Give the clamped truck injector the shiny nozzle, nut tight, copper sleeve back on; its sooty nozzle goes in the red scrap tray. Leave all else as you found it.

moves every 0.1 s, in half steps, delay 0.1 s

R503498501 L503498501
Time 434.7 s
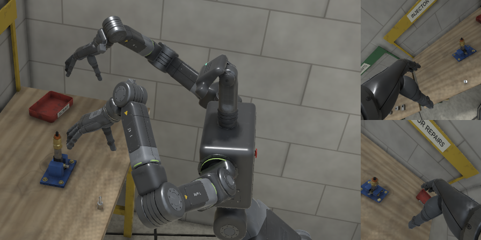C535 R439760679500600500401500513096t515488623i521606624m504606625r487607622l472604602e510757719 L462745562500600500599500487096t515512623i521394624m504394625r487393622l472396602e513736495

R504490500e504488500 L504490500e490504503
R506474499501500502500e513466502 L507474501e474506507
R507452501e521442500 L507456501501500502500e465500514
R505440502e520432496 L507442501e463492520
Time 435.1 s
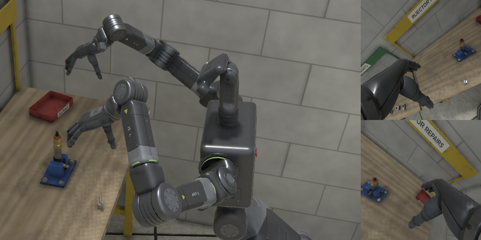C535 R439757678500600500401500513096t515488623i521606624m504606625r487607622l472604602e511755719 L463742562500600500599500487096t515512623i521394624m504394625r487393622l472396602e511736495

R504444503e515438494 L504446500e468486521
R500452500e512444493 L500452500e474484519
R500456500e513444495 L498456501e478480519
R498460501e512446496 L498458501e476484519
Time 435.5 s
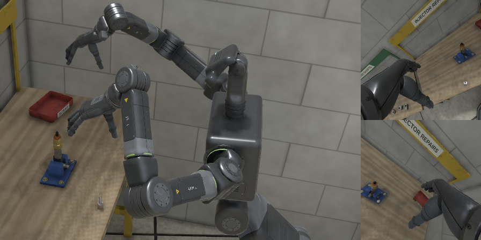C535 R440747679500600500401500513096t515488623i521606624m504606625r487607622l472604602e514743719 L463732562500600501599500487096t515512623i521394624m504394625r487393622l472396602e505734499

R498470501e513452500 L498468501e477490517
R498488501499500498500e507472501 L498486501e479504516
L500498500499500498500e487508509
hold
